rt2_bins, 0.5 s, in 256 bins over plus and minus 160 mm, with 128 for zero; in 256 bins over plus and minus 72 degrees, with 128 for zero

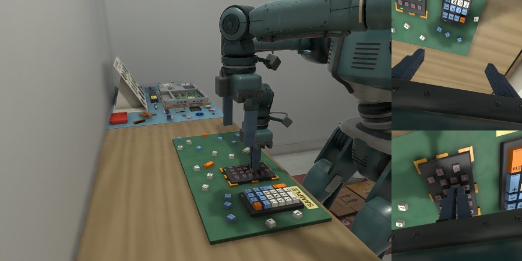R 388 1 54, 0 1 -100, 1 100 1, 5. L 506 151 236, 0 0 -100, 0 100 0, 110. Base. Camera 709 652 447, -20 -91 -37, -97 23 -3

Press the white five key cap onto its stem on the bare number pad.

0 129 128 120 128 128 128 238 128 128 128 128 128 128 0 128 128 128
